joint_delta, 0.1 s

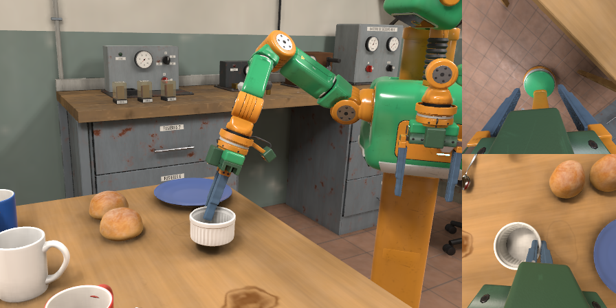R joints -21 131 -10 99 -73 44 -105, 372 -430 58, 23 -27 -93, -86 -51 -7, 6. L joints 114 6 -88 100 -66 91 -85, 277 -21 123, 0 0 -100, 0 -100 0, 80. Torso joints 649. Camera 1150 -157 417, -92 -27 -27, -29 96 2

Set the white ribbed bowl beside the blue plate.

R577519435639434462576494 L501499500499500500499500
